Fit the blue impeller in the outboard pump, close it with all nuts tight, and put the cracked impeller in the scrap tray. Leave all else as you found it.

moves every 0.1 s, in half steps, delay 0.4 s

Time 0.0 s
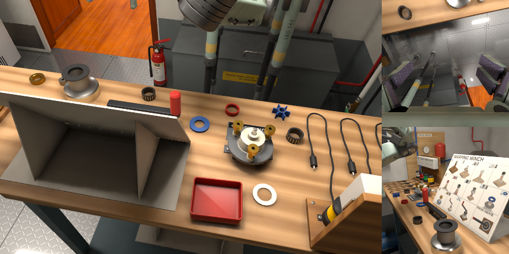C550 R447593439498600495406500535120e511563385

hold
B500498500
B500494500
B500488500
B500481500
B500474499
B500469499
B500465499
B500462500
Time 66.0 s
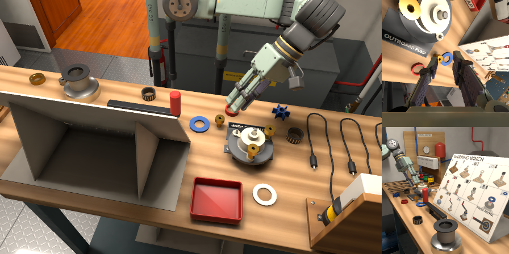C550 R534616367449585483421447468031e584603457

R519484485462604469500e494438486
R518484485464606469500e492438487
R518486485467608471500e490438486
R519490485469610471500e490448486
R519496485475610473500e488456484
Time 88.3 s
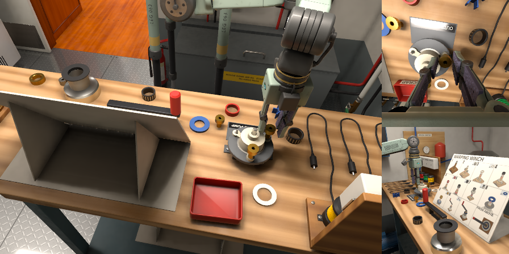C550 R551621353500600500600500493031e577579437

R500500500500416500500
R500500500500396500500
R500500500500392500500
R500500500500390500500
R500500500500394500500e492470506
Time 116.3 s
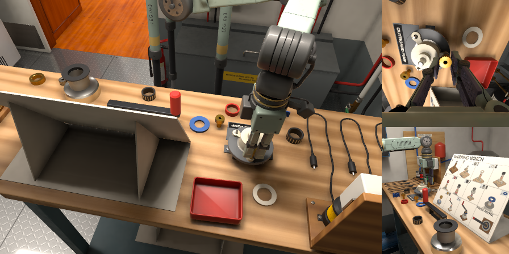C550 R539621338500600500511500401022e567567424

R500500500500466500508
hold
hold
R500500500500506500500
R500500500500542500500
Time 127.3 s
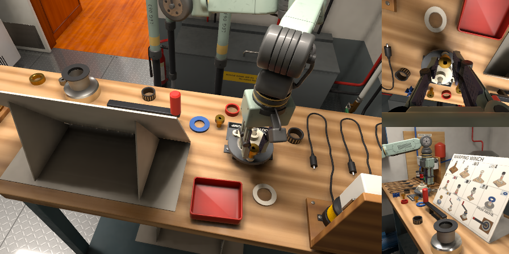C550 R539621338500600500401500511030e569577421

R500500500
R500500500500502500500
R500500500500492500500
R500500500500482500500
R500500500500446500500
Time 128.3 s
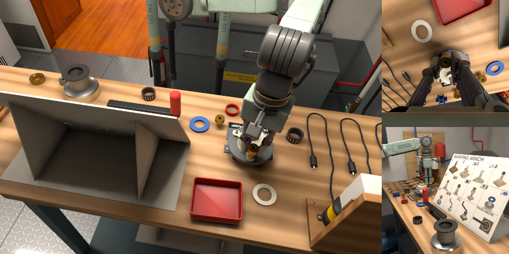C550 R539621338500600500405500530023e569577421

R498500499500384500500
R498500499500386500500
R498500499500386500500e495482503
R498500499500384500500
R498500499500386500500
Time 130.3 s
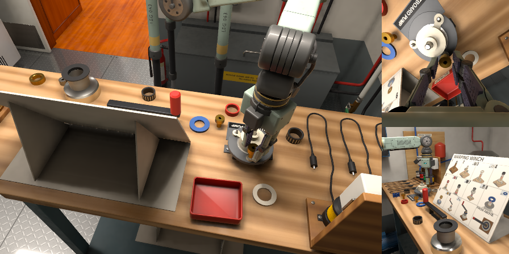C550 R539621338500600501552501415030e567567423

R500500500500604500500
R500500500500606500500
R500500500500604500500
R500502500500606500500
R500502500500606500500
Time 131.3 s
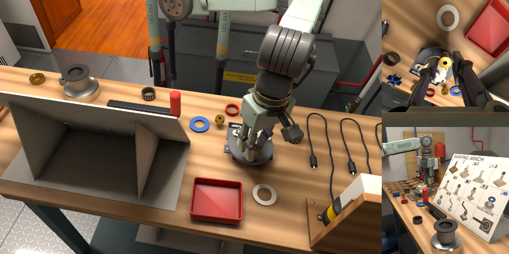C550 R539621338500600500403500475030e569577421

R500500500500574500500
R500500500500542500500
R500500500500518500500
hold
hold
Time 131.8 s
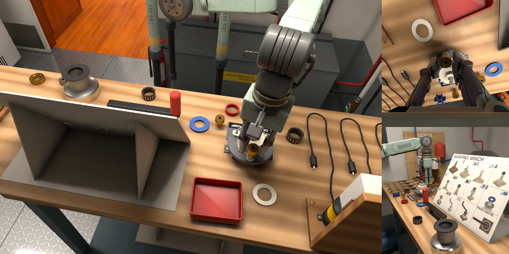C550 R539621338500600500415500552030e569577421

R500500500500498500470
hold
R500500500500492500500
R500500500500482500500
R500500500500446500500
R500500500500410500500
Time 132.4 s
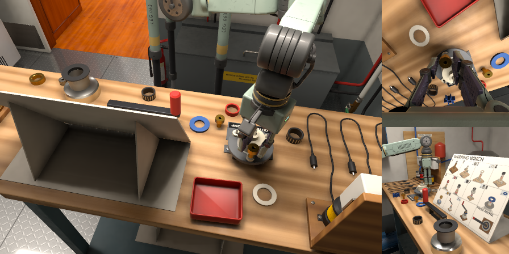C550 R539621338500600500421500562030e570578421

R500500500500390500500
R500500500500386500500
R500500500500384500500
R501500498500386500500
R501500498500384500500
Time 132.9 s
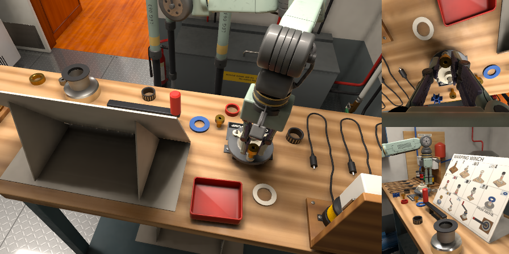C550 R539621338500600500402500522023e569575422

R501500498500384500500
R500500500500386500500
R500500500500384500500
R500500500500384500500e500498500
R500500500501388498500
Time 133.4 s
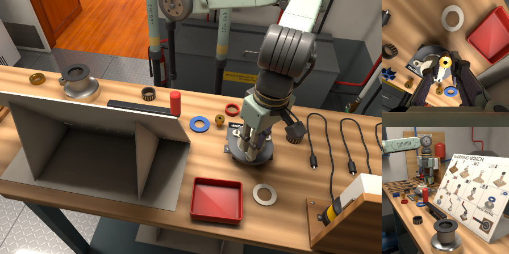C550 R539621338500600500429500429022e568569423

R501500498500384500500
R500500500500390500500e491478501
R500500500500410500500
R500500500500438500510
R500500500500466500508
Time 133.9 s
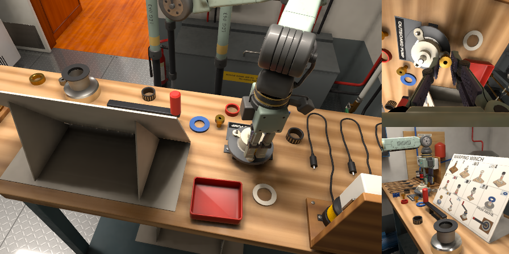C550 R539621338500600500513500401022e567567424

hold
hold
R500500500500508500500
R500500500500542500500
R500500500500580500500
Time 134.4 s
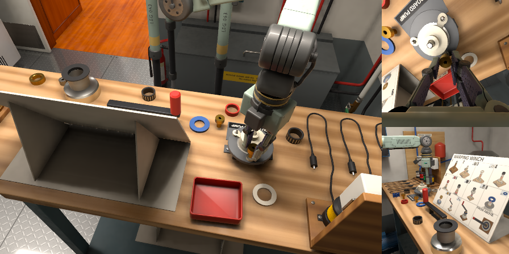C550 R539621338500600500573500432030e566563425

R500500500500602500500
R500500500500604500500
R500500500501606498500
R501500498501604498500
R500500500500606500500
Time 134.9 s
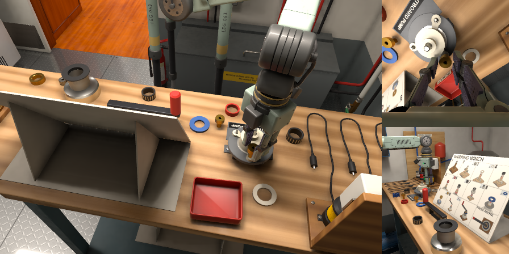C550 R539621338499600500543500410031e567566424

R500500500500606500500
R500500500500604500500
R498500499500606500500
R500500500500606500500e506524496
R500500500500606500500
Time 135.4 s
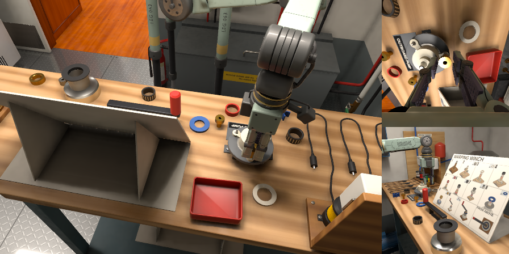C550 R539621338500600500455500411031e568571423

R500500500500606500500
R500500500500606500500
R500500500500606500500
R500502500500600500500e499496502
R500500500500574500500
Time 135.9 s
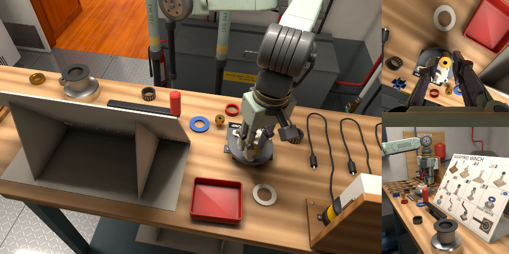C550 R539621338500600500401500483031e569577421

R502500501500542500470
R500500500500518500500
hold
R500500500500494500500
R500500500500480500500
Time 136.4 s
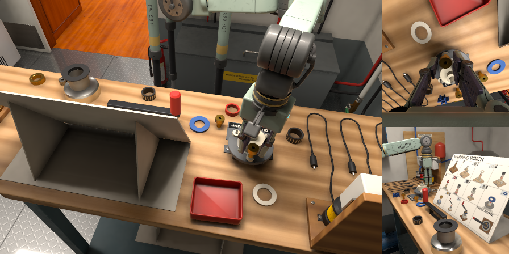C550 R539621338500600500419500558030e569577421

R500500500500444500500
R500500500500410500500
R500498500500392500500
R500498500500388500500
R500498500500386500500
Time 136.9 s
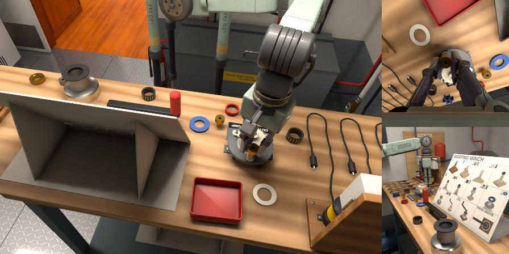C550 R539621338500600500416500554023e569576421

R500498500500386500500
R500498500500388500500
R498498499500384500500
R498498499500384500500
R498498499500386500500e498494499
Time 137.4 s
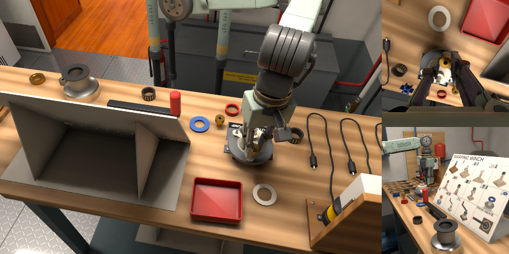C550 R539621338500600500407500462022e568571423

R498498499500384500500
R498498499500388500500e501504498
R498498499500386500500e501506498
R499498497500390500500
R499498497500412500500
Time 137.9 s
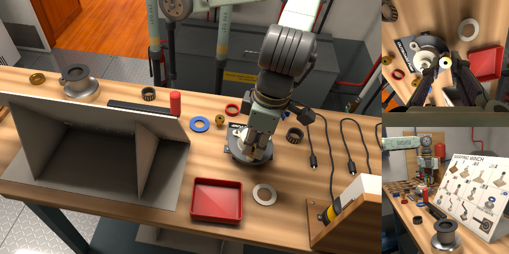C550 R539621338500600500483500402022e567567424

R499498497500438500510
R499498497500468500508
R500500500500488500500
hold
R502500501500506500500
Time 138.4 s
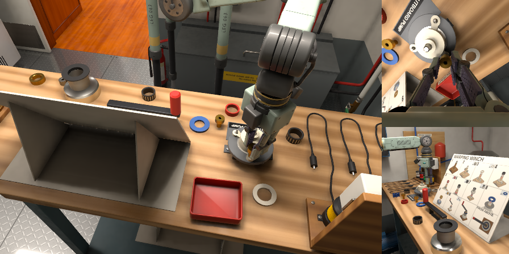C550 R539621338500600500562500422022e567566424

R500500500500542500500
R500500500500580500500
R500500500500600500500
R500500500500606500500
R500500500500606500500
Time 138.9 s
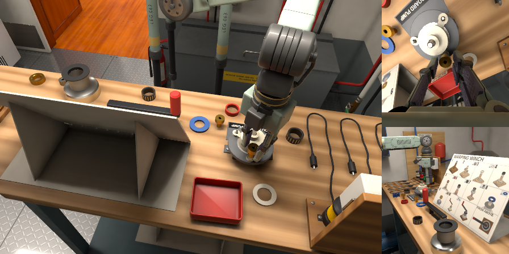C550 R539620338500600500570500429030e566565424

R500500500500606500500
R500500500500604500500
R500500500500606500500
R500502500500606500500e506526494
R500502500500604500500
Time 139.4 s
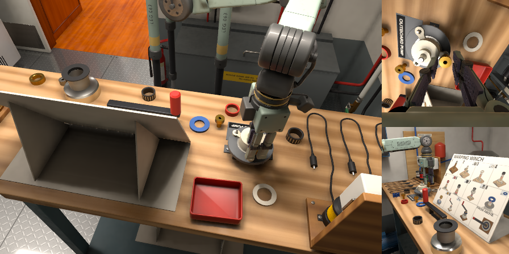C550 R539620338500600500490500401030e568571423

R500500500500606500500
R500500500501606498500
R500500500498606499500
R500500500500604500500e499496502
R502500501500604500500
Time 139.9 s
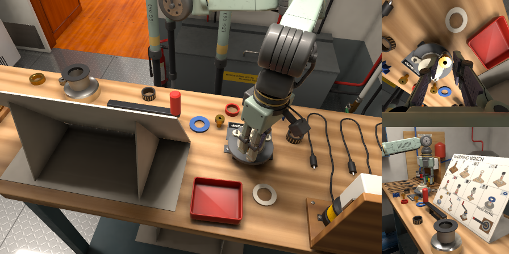C550 R539621338500600500419500441030e569576421

R500498500500602500500
R500500500500576500500
R500500500500544500500
R500500500500518500500
hold
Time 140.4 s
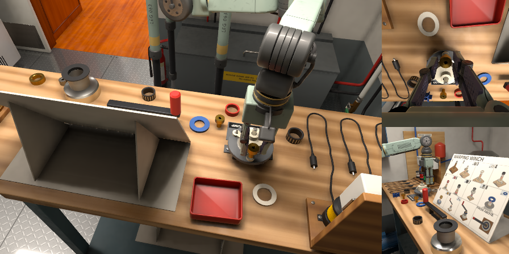C550 R539620338500600500407500537030e570578421

hold
hold
R500500500500498500470
hold
R500500500500492500500
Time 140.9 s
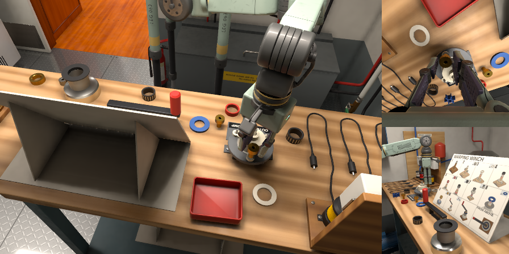C550 R539620338500600500422500562031e570579421

R500500500500482500500
R498500499500446500500
R498500499500410500500
R498500499500388500500
R500500500500386500500
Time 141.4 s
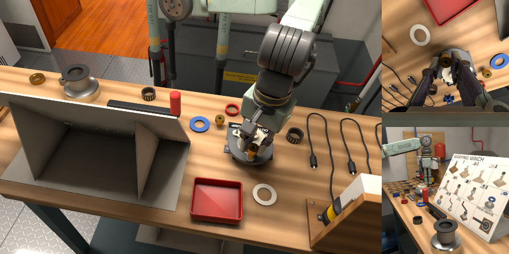C550 R539620338500600500418500557023e570578421

R498500499500384500500
R498500499500384500500
R498500499500386500500
R498500499500386500500
R498500499500388500500
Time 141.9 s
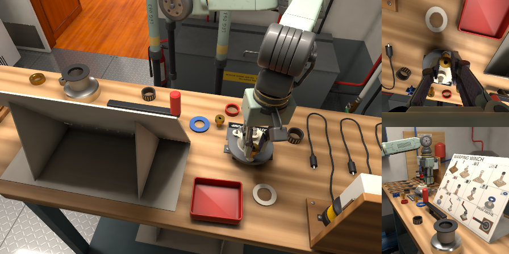C550 R539620338500600500404500471022e569574422

R499500497500388500500
R499500497500384500500e495486503
R499500497500386500500e500498500
R499500497500384500500
R499500497500388500500
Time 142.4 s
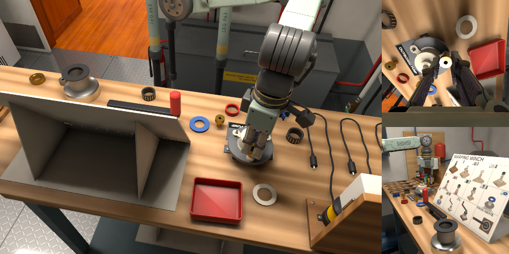C550 R539620338500600501473501404022e567567423

R501500498500410500500
R501500498500438500510
R501500498500468500508
R501500498500488500500
hold
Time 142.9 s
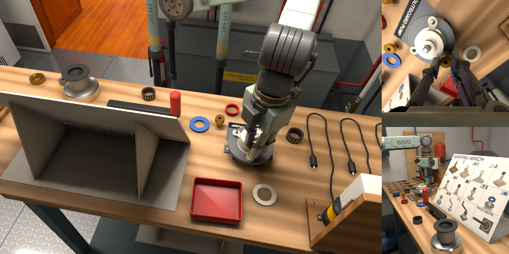C550 R539620338500600500562500421022e566564424

R500500500500508500500
R500500500500542500500
R500500500500578500500
R500500500500600500500
R500500500500606500500
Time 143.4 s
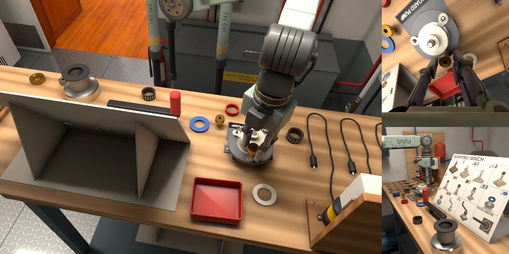C550 R539620338500600500572500430031e566563424

R500500500500606500500e508530494
R500502500500606500500
R500502500500604500500
R500500500500604500500
R500500500500606500500
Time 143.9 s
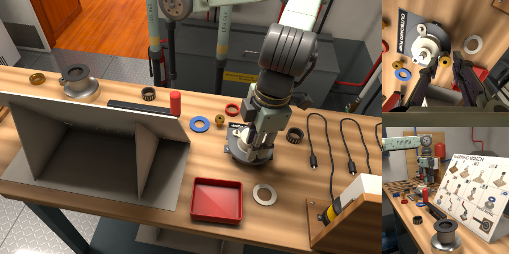C550 R539620338500600500508500400031e567567423

R500500500500606500500
R500500500500606500500
R500500500498606499500
R500502500500606500500
R500500500500606500500
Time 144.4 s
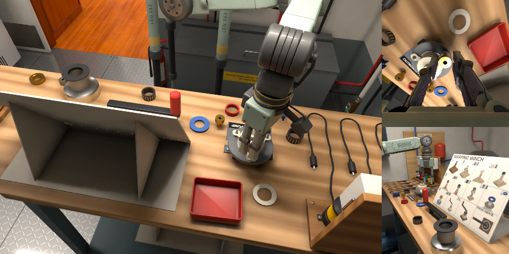C550 R539620338500600501419500441031e569574422

R500500500500606500500e502504501
R500500500500600500500e499488504
R500500500500572500500
R500500500500540500470
R500500500500516500500
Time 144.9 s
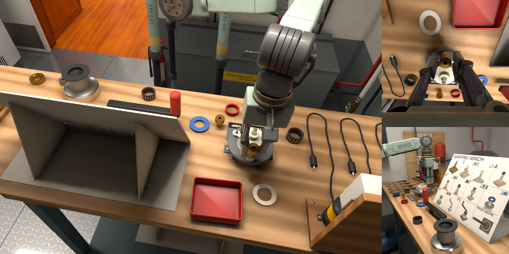C550 R539621338500600500402500521031e569578421

hold
R500500500500494500500
R500500500500482500500
R500500500500446500500
R499500502500410500500
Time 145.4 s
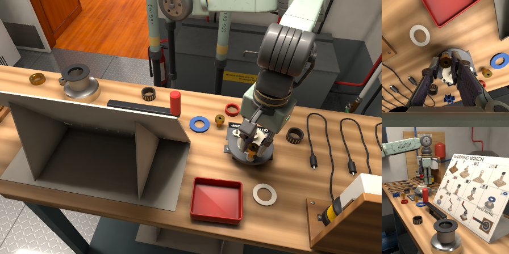C550 R539620338500600500421500562023e569577421

R499500502500388500500
R499500502500386500500
R498500499500384500500
R498500499500386500500
R498500499500386500500
